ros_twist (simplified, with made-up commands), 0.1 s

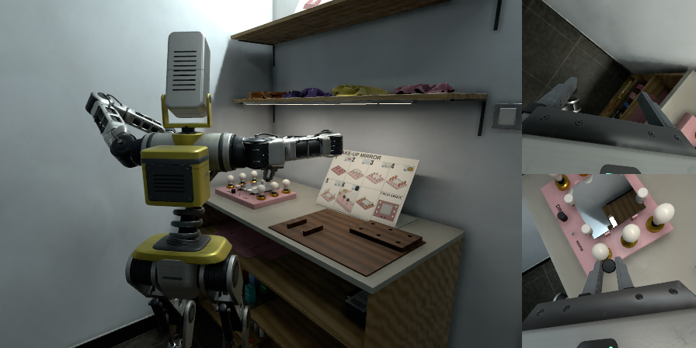R 510 -199 148, 46 24 -85, 47 -88 0, 23. L 392 286 169, 12 32 -94, 94 -34 0, 110. Base. Camera -902 -377 493, 96 14 -22, 15 -99 -1

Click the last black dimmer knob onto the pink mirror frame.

right_twist: {linear: {x: 0.096, y: 0.222, z: 0.018}, angular: {x: 0.00, y: -0.03, z: -0.48}}
right_gripper: {position: 0.000}
left_twist: {linear: {x: 0.000, y: 0.000, z: 0.000}, angular: {x: 0.00, y: 0.00, z: 0.00}}
left_gripper: {position: 0.110}
cmd_vel: {linear: {x: 0.000, y: 0.000}, angular: {z: 0.00}}
